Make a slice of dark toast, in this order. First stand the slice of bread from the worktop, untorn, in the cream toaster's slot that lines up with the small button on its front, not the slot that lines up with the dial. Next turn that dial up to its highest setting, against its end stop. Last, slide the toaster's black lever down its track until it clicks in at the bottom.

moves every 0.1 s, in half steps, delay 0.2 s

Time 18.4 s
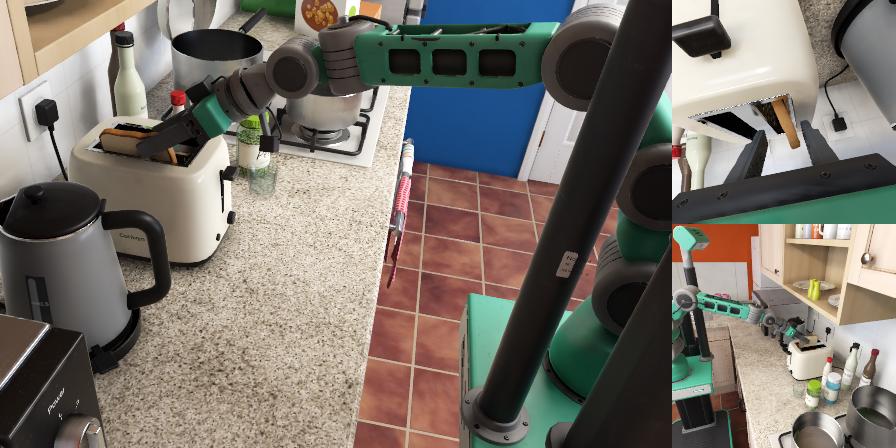C535 R439615461419558513484500401048e577551418

R504498498
R510494497
R523488496500500498500
R535486496498500496500
R547484493499500490500
R561488490498500484484
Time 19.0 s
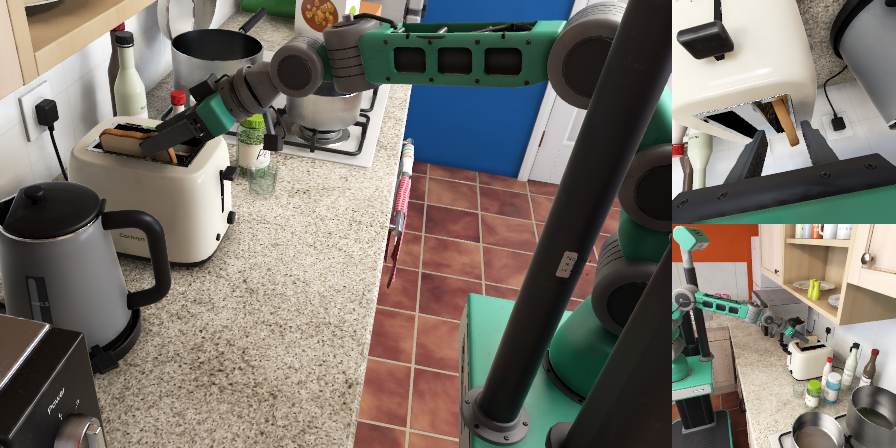C535 R442614461420558513484500401048e580549416

R573496492498500482500
R585506497500500482500
R592520506505500486500
R593532512509500491500
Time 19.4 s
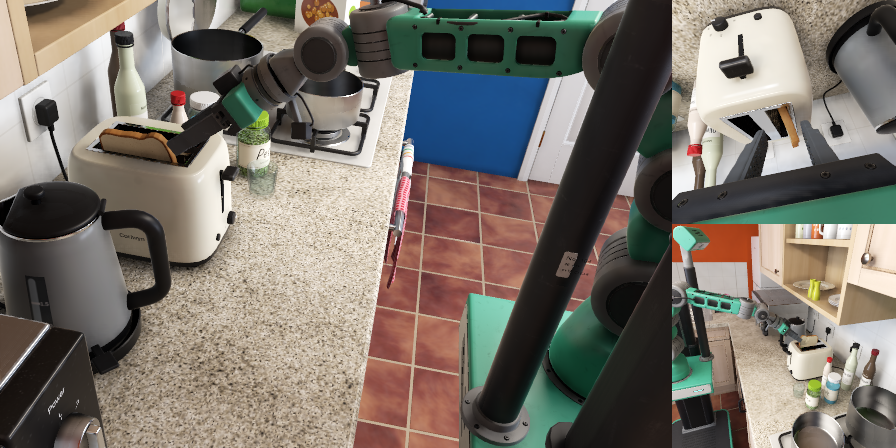C535 R456612459426566513484501401048e590545413

R585544515513500493500
R573550518517500494500
R548556519523500494500
R528560519529502493500
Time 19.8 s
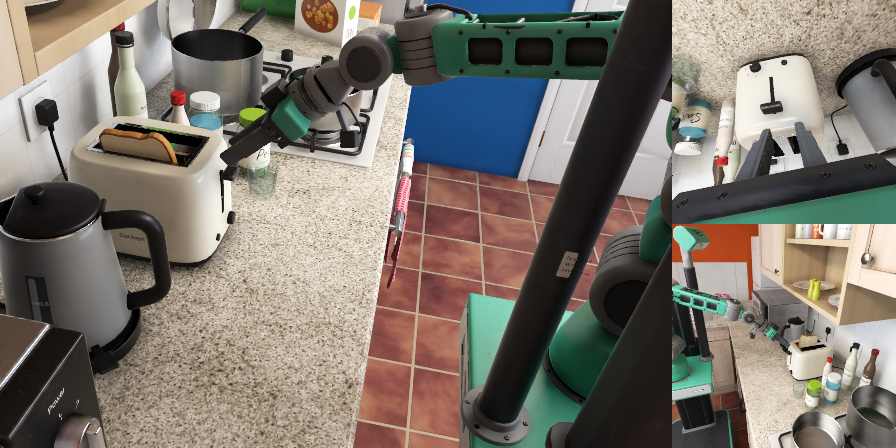C535 R475620462430569519484511402032e600543408

R514566520535502494500
R508568519537500492500
R506568519537500492500
R502568518537502494500
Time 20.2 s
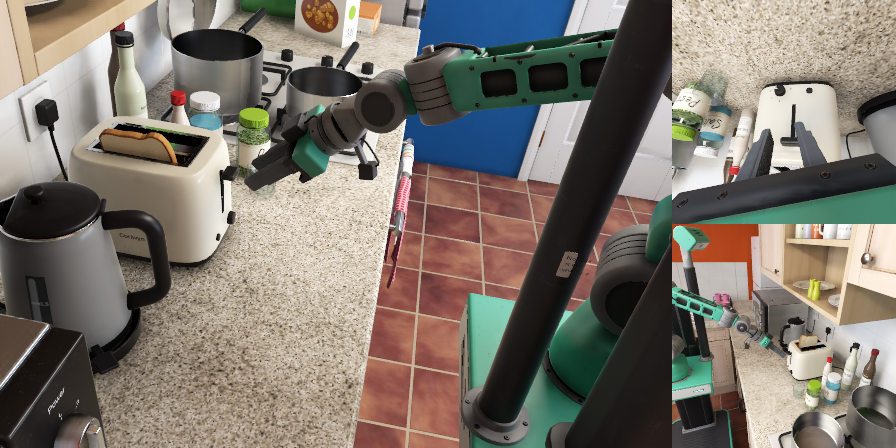C535 R479632465433566533484531406032e599544407

R502568518539502494500
R502566518537502492500
R496556516535500494500
R489546513533500495500
